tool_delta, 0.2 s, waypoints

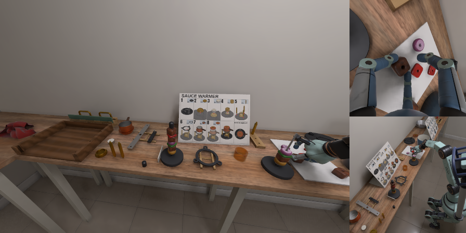R 605 432 417, 13 78 62, 93 -31 21, 46, tips 0 -31 146, 27 16 146, -27 15 146. Base. Camera 478, 0 47 88, 100 0 0

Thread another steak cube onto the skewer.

R498499502500500500498t500501500i499499500m502499500 B500500500
